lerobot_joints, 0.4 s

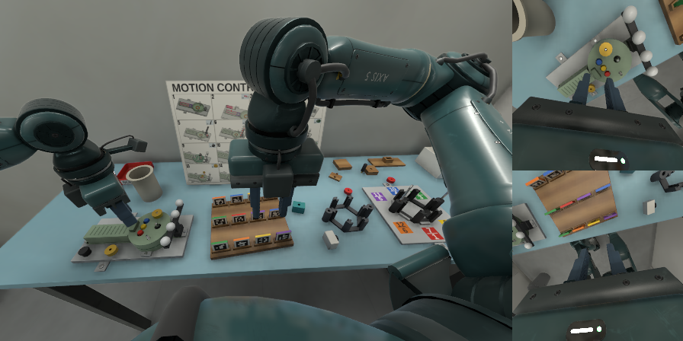R joints 107 38 -76 131 -63 99 -66, 274 -107 177, 0 0 -100, -28 -96 0, 33. L joints 94 45 -84 112 95 -96 4, 415 163 96, 1 0 -100, -90 -43 0, 28. Torso joints 256. Base. Head -19 40. Camera 110 -28 413, 72 -25 -64, -32 -95 0
{"right_j1.pos": 107.0, "right_j2.pos": 37.5, "right_j3.pos": -75.9, "right_j4.pos": 131.2, "right_j5.pos": -63.4, "right_j6.pos": 98.7, "right_j7.pos": -66.5, "right_grip.pos": 30, "left_j1.pos": 93.5, "left_j2.pos": 44.6, "left_j3.pos": -84.2, "left_j4.pos": 112.2, "left_j5.pos": 95.2, "left_j6.pos": -96.5, "left_j7.pos": 3.7, "left_grip.pos": 25, "t1.pos": 255.7, "forward.pos": 0.0, "left.pos": 0.0, "turn_left.pos": 0.0, "pan.pos": -18.8, "tilt.pos": 40.1}

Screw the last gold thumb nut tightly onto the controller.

{"right_j1.pos": 107.3, "right_j2.pos": 37.5, "right_j3.pos": -75.7, "right_j4.pos": 130.9, "right_j5.pos": -63.0, "right_j6.pos": 98.9, "right_j7.pos": -66.5, "right_grip.pos": 30, "left_j1.pos": 93.6, "left_j2.pos": 56.2, "left_j3.pos": -86.9, "left_j4.pos": 118.9, "left_j5.pos": 94.6, "left_j6.pos": -94.5, "left_j7.pos": 44.6, "left_grip.pos": 25, "t1.pos": 253.0, "forward.pos": 0.0, "left.pos": 0.1, "turn_left.pos": 0.0, "pan.pos": -18.8, "tilt.pos": 40.1}
